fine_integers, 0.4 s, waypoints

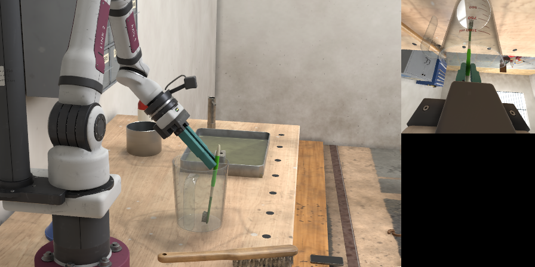R 258 -195 148, -4 -69 -72, 100 -6 0, 10. Camera -1029 -373 616, 94 15 -30, 16 -99 2
25751,-19502,14818,18338,17303,-7327,1031

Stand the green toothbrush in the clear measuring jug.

25752,-19504,14840,18339,17298,-7332,2231
